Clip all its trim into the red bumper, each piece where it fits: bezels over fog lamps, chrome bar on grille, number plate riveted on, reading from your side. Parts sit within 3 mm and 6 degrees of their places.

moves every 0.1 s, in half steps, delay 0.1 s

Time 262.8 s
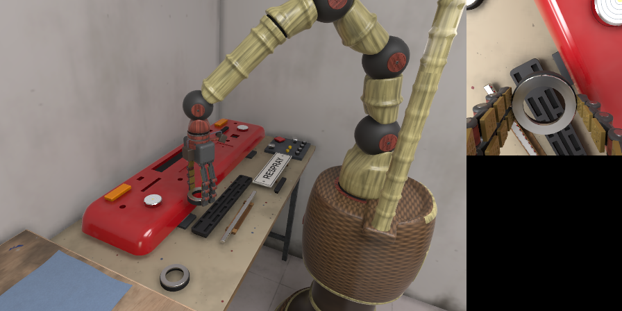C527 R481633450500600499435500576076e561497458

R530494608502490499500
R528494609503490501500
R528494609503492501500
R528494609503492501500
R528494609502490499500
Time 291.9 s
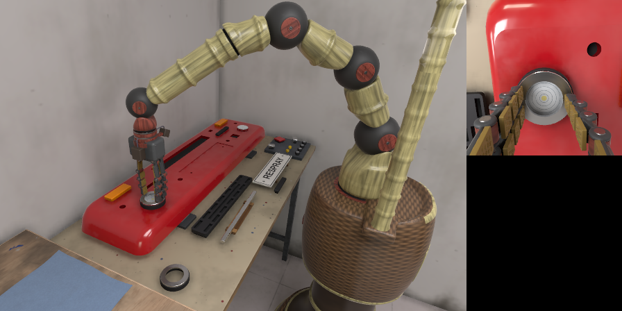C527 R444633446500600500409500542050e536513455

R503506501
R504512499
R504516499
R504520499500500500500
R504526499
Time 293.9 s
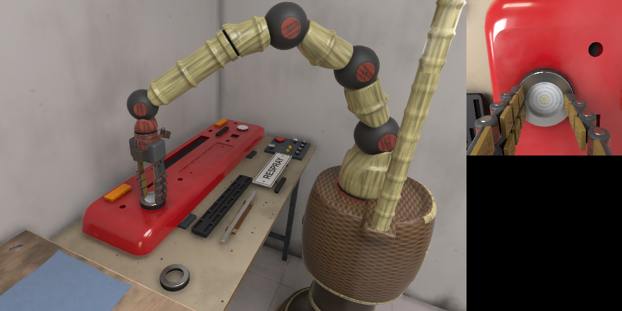C527 R444632446500600500409500542049e537513455

hold
hold
R504494499500500500540
R507480493500500500540
R510468483500500500540
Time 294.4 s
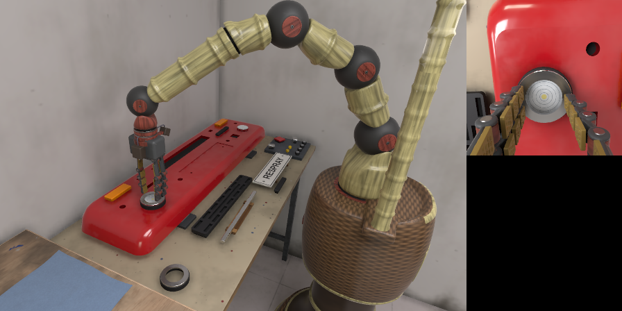C527 R444631446500600500409500542049e537512455

R524476457500500500540
R536494429500500500540
R544506412500500500538
R546510408
R546514408
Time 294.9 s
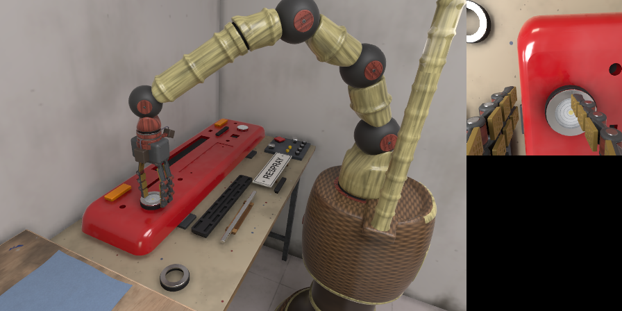C527 R451629429500600500409499542074e543508447

R547518410
R546522411
R545530414
R540544420
R536562432
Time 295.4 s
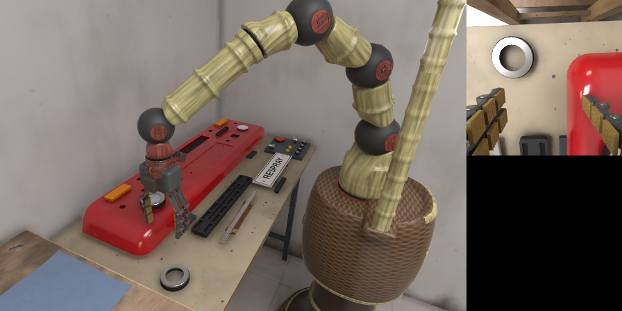C527 R463636405500600501409499542092e546510436

R529570446
R522568461
R514556478
R509542489
R505520497
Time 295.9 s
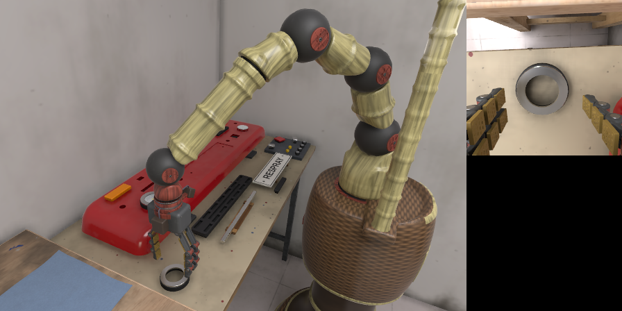C527 R468653394500600501409500542092e542518428

hold
hold
hold
hold
hold
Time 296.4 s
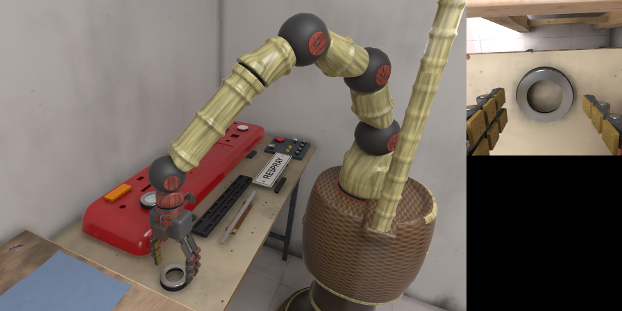C527 R469655394500600500409500542092e542518428

R500498500
hold
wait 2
R504502502
R504512502
R503520501
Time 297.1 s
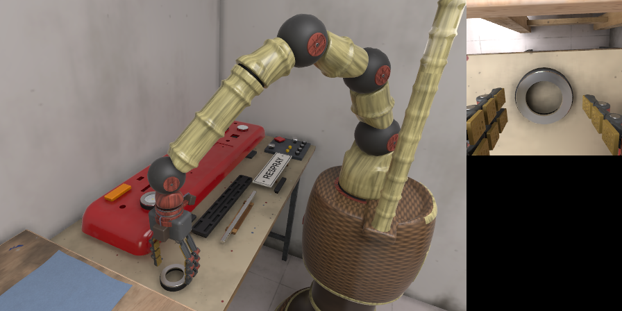C527 R469656394500600500409500542092e542519428

R502520499
R503516501
R504512502
hold
R503498501
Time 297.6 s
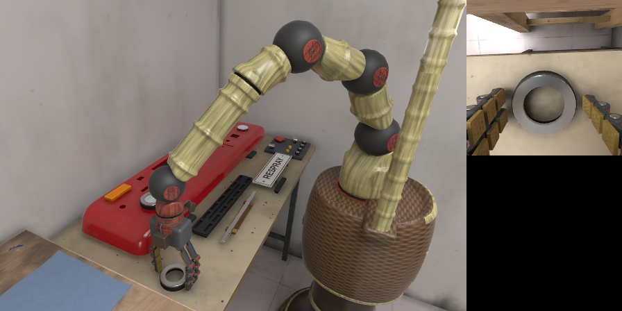C527 R468662394500600500409500542092e540522427

hold
hold
R503496501500500500460
R503496501500500500460
R501496502500500500460
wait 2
R503496501498500501460
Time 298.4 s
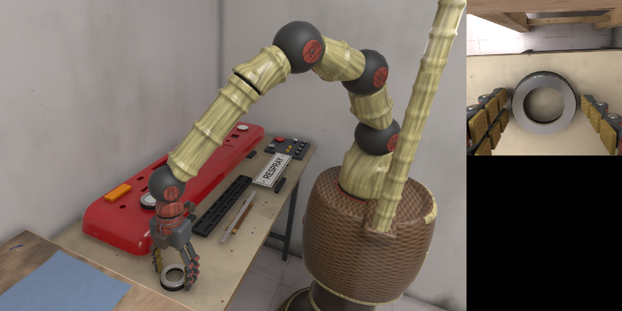C527 R468662394500600500409500542086e539522427

R503496501498500501460
R503496501500500500490
R503496501500500500490
R503496501501500502490
hold
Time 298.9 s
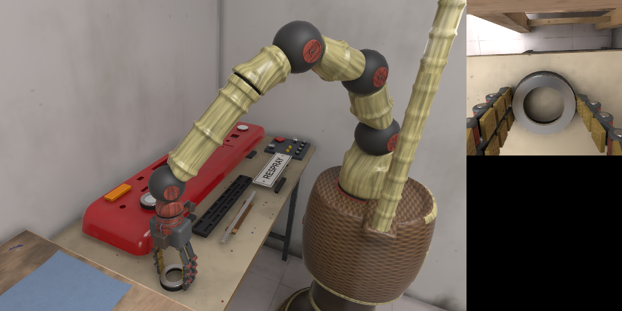C527 R468662393500600500409500542076e539522427

R503496501500500500500
R503488505
R505470514
R511452534
R517444561
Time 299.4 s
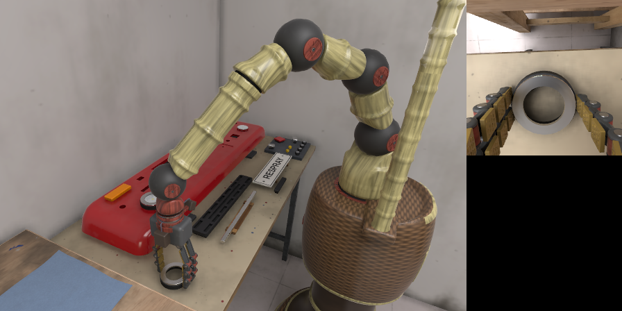C527 R469658395500600500409500542075e542518430

R523444584
R524444595
R525446597
R526446598
R525448601
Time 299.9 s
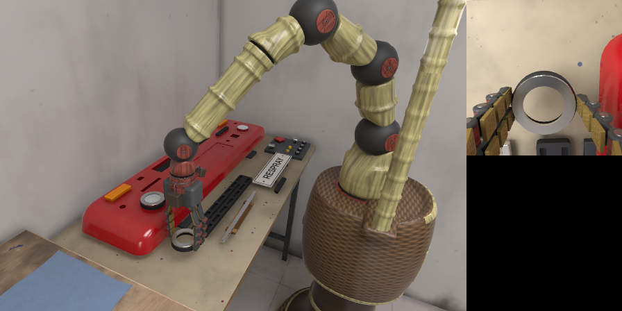C527 R474645416499600499409500542075e550507441

R527450603
R528460605
R527470607
R529482611
R528488612
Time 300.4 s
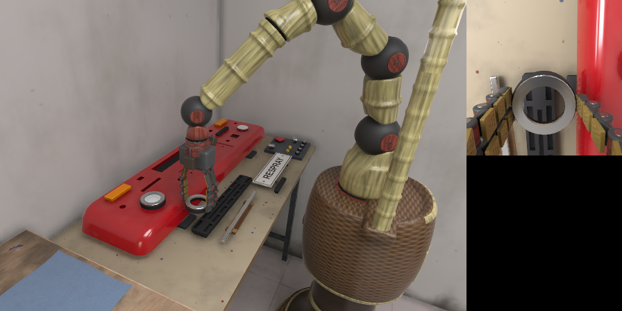C527 R481634446499600499409500542075e562497457

R528490612
R528492612
R531492612
R531494612
R528492612
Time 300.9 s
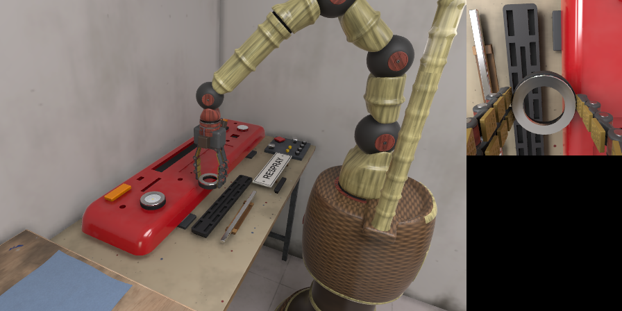C527 R487633472500600499409500542075e566494467

R526492613
R529494613
R529494613
R529494613
R528492612
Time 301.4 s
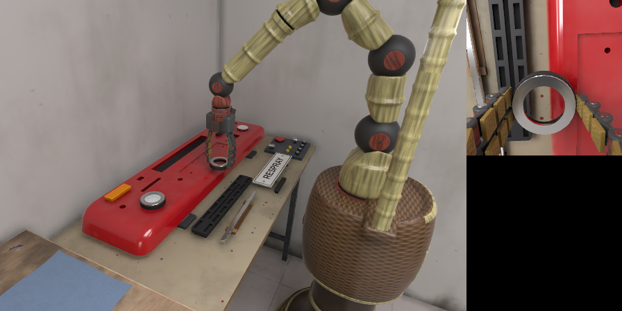C527 R494632501499600499409500542075e570494478

R528494612
R527492615
R527494615
R529494613
R531494612
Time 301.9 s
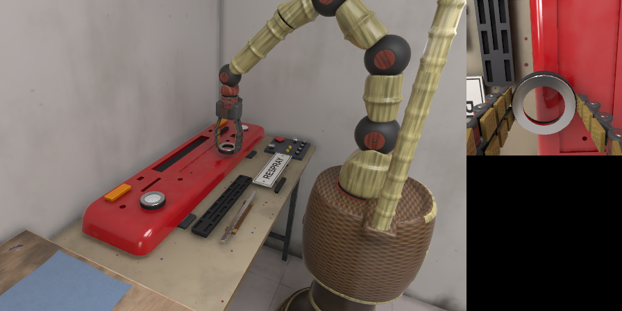C527 R501631534500600499409500542075e571496492

R528492612
R526494613
R528496612
R529494613
R528492612
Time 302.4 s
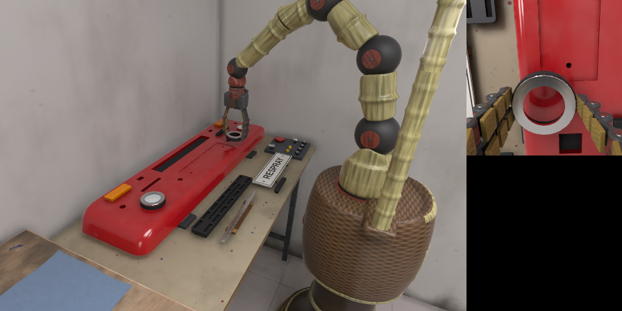C527 R509630563500600499409500542075e571500506

R528492612
R527494610
R526496606
R525500597
R520506576
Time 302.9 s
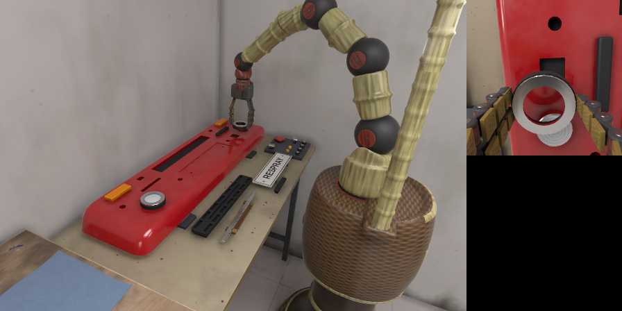C527 R515629593500600499409500542075e571508522

R513516547
R506516523
R502506506
hold
hold
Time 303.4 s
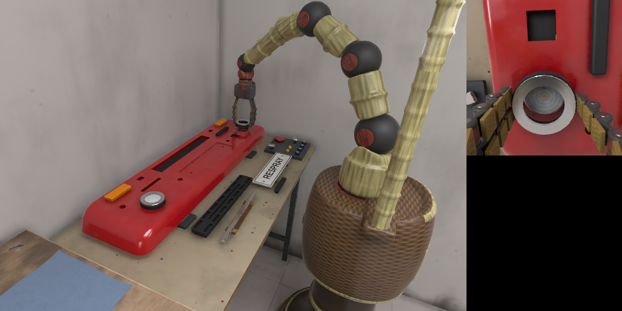C527 R518632603500600500409500542075e570512526

hold
hold
hold
R499496496
hold
hold
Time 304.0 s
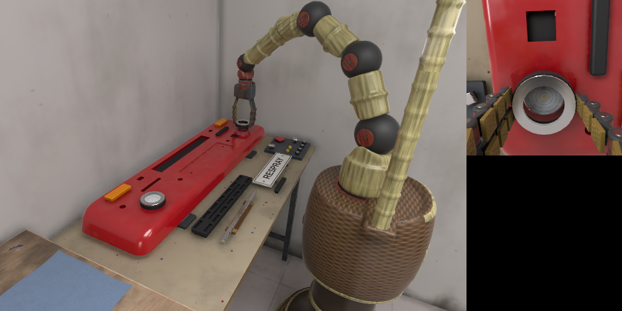C527 R517632602500600500409500542075e570512526

hold
R501498497
R499500496503500501500
R499504496
R501506497
R502508496
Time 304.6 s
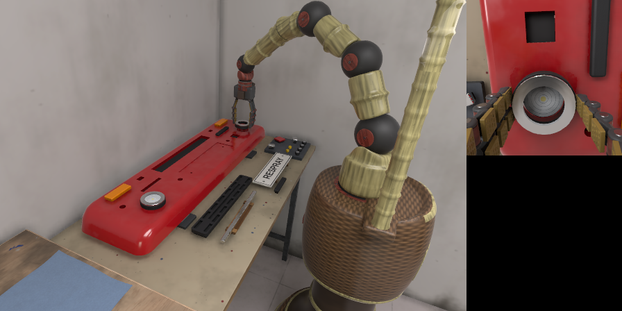C527 R517633602500600501409499542075e570512526

R502508496
R502508496
R501508497
R501508497
R501508497
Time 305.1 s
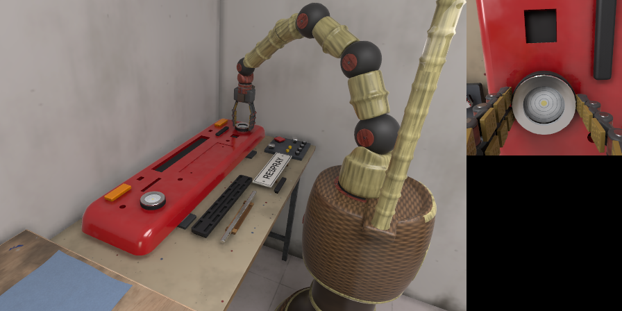C527 R517637602500600501409499542075e569514527

R501506497
R501508497
R501514497
R501518497
R502522496
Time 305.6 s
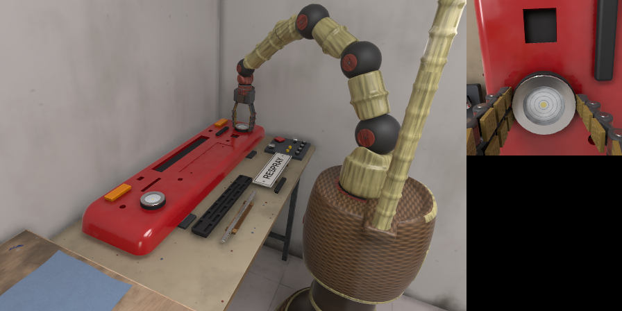C527 R517638602500600501409499542075e569514528

R501526497
R501530497
R501536497
R502538499
R500498500500500500500
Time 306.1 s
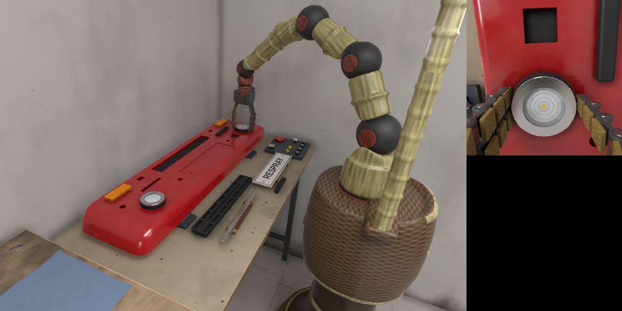C527 R517639602500600502409499542076e568516528

hold
hold
hold
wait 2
R502490499
R502486499
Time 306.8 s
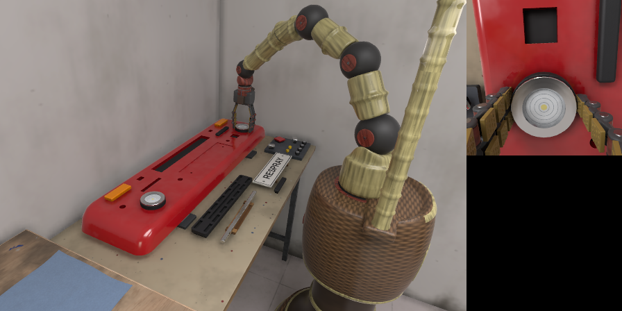C527 R517639602500600501409500542075e569515528

hold
hold
R502494496
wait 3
R501496497
hold
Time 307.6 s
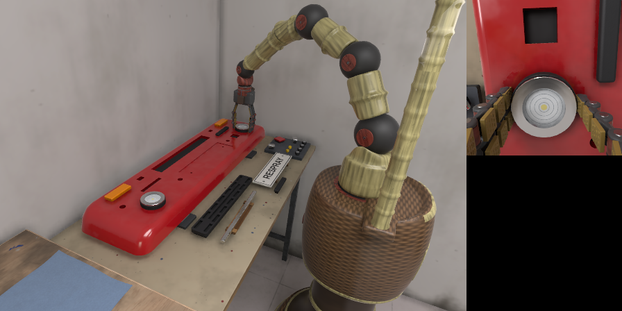C527 R517639602500600501409500542075e569515527

hold
hold
R501496497500500500512
hold
hold
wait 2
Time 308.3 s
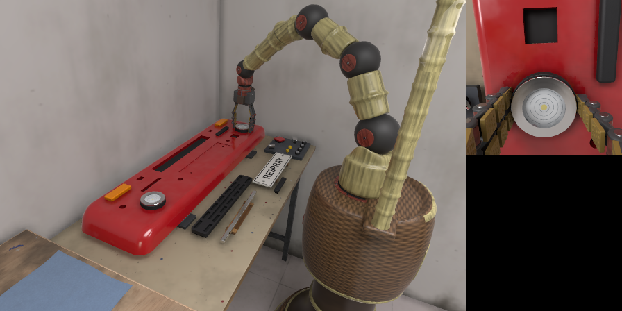C527 R517639602500600501409500542077e569515528

hold
hold
hold
R503492498
R503478498
R502462499
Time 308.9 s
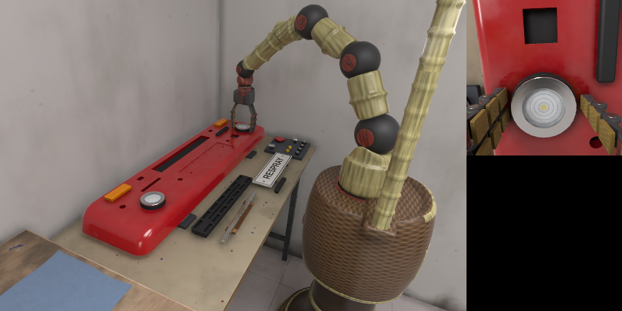C527 R517639602500600501409500542087e569515528

R501460497
R501468497
R501482497
hold
hold
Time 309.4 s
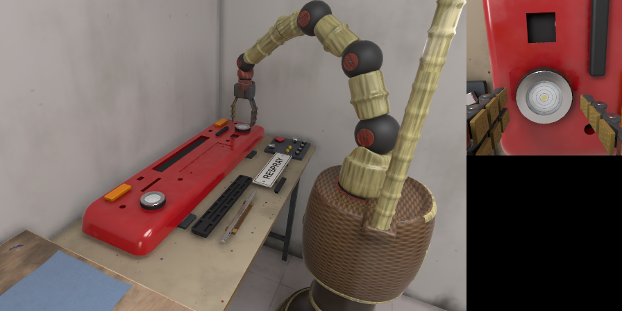C527 R517631602500600501409500542087e570512526

R500480490500500500484
R499466477
R494468448
R490484417
R486496398
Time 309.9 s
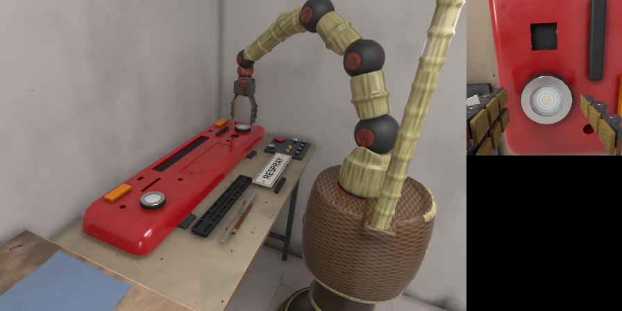C527 R516627595500600501409500542084e572506518

R486502394
R487506393
R487506393
R487504393
R486504394
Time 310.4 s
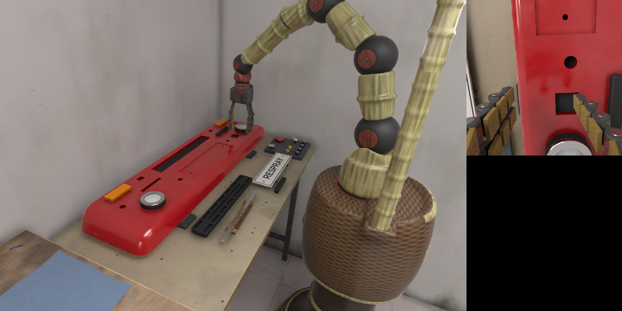C527 R512629567500600502409500542071e573498503

R486504394
R486506394
R487506393
R488504394
R488504394
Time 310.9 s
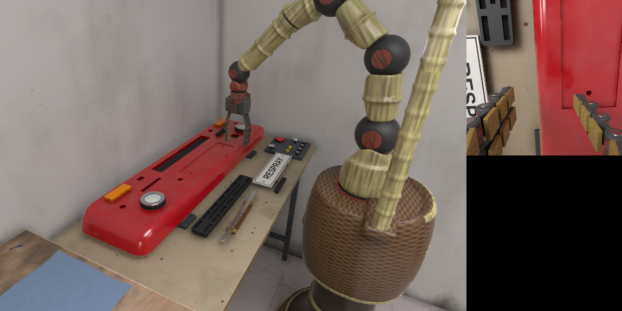C527 R508631539500600502409500542071e574494490

R486504394
R486506394
R485506396
R487506395
R487504395497500502500
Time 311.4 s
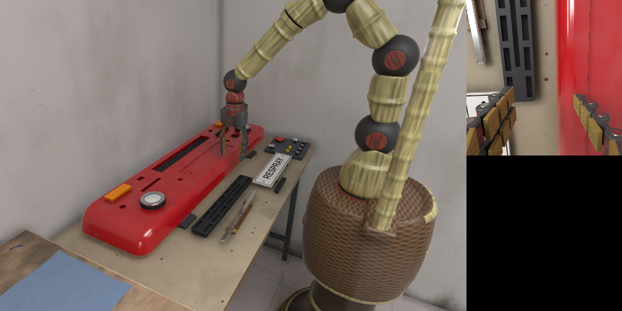C527 R504633510500600502409500542071e575492478

R487504395
R485506396
R486520401
R488538411
R494558441
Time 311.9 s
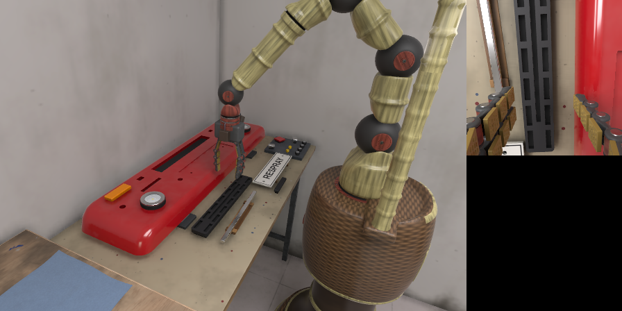C527 R501636485500600502409499542071e573492471

R499570470
R500564490
R502548499
R501522502
hold
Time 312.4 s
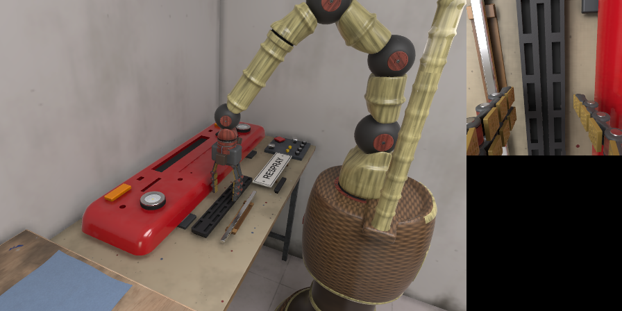C527 R500652477500600501409500542071e563499469

hold
hold
hold
R501498502
R502498503
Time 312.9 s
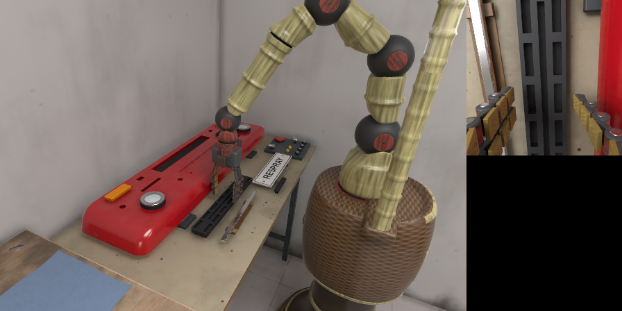C527 R500653477500600500409499542071e562500469

R503498505
hold
hold
hold
R503504501
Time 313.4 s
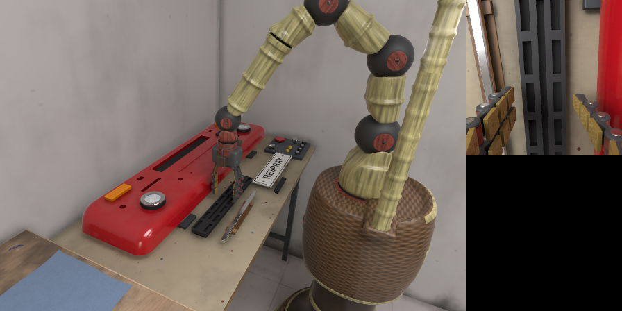C527 R500653477500600500409499542071e562500469

R503512501
R503518501
R501518502
R503516501
R503512501
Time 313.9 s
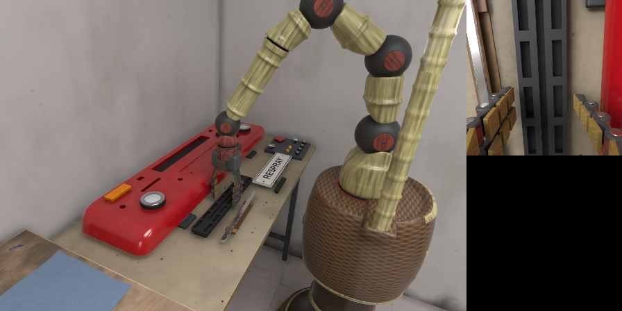C527 R500658477500600500409499542071e560502470

hold
R503498501
hold
hold
hold
hold
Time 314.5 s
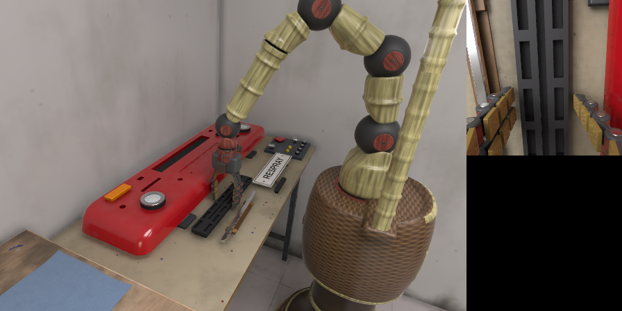C527 R500659477500600500409499542071e558503470

hold
R504496499
hold
R503496501
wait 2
R503496501500500500460
R503496501500500500460
R503498501500500500460
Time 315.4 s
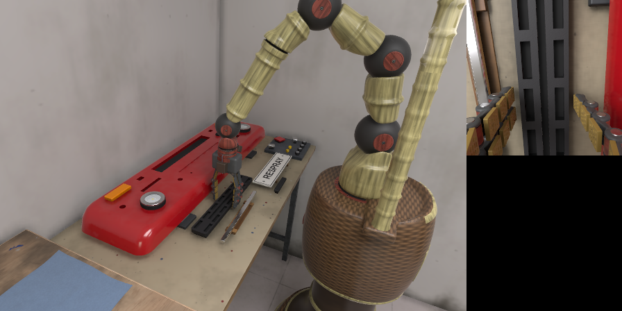C527 R500659477500600500409499542071e559503470

hold
R503496501500500500460
R503496501500500500460
R503496501500500500490
R501496502498500501490
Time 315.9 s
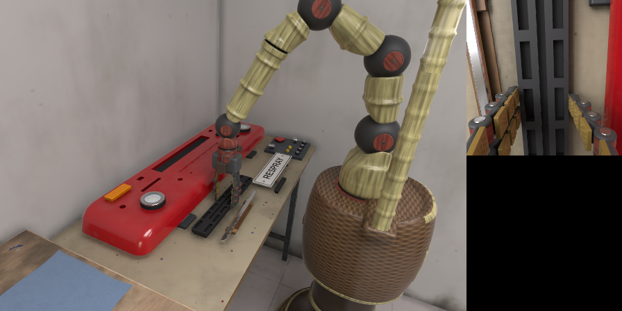C527 R500659477500600500409500542057e559503470

R501496502498500501490
hold
R503486501
R503466501500500500500
R503438501
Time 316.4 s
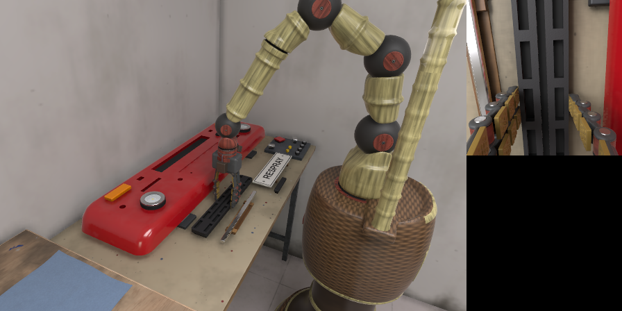C527 R500658477500600500409500542057e559502470

R503414501
R494400509
R484400523
R467418544
R449448567
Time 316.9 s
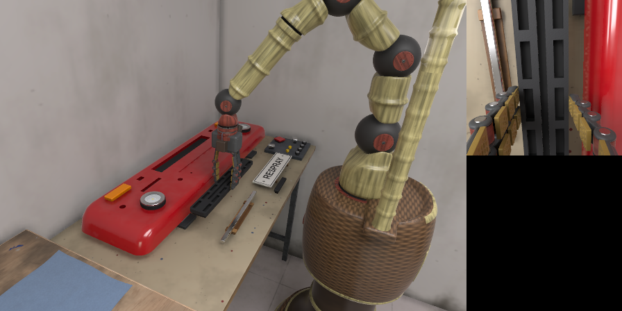C527 R499637479499600500409499542057e571493469

R438476583
R434488588
R436490587
R438490586
R438490586
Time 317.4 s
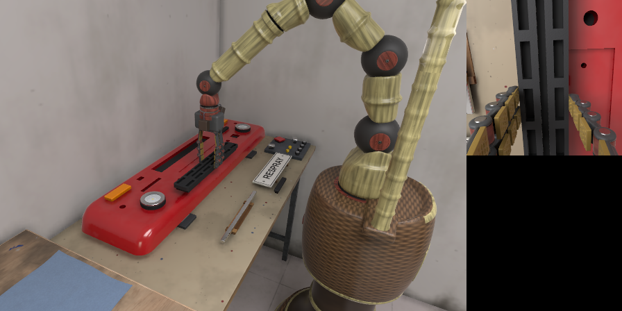C527 R481630502501600499409501542057e560498480

R438492586
R436494587
R436494587
R438494583
R445496576
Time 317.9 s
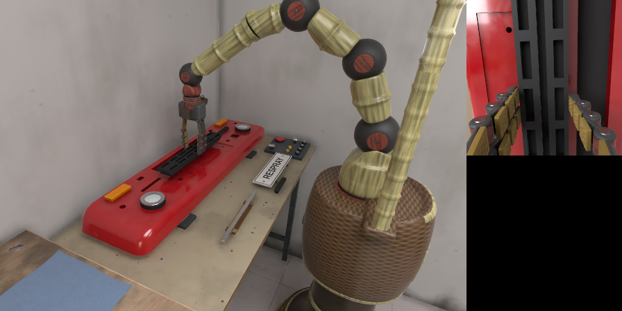C527 R465629522501600500409501542057e549507489

R458504560
R473516538
R486518519
hold
hold
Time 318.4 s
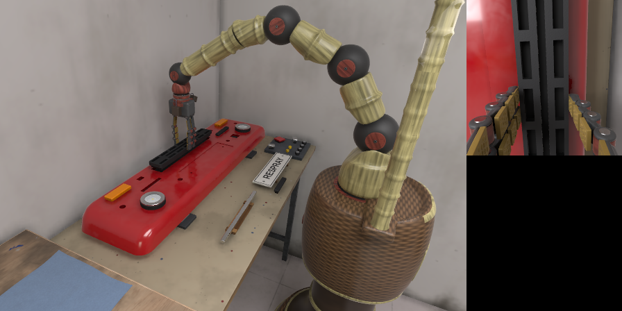C527 R454633536500600500409500542057e540516497

R504494499
hold
R503498501
R503500501
R503504501
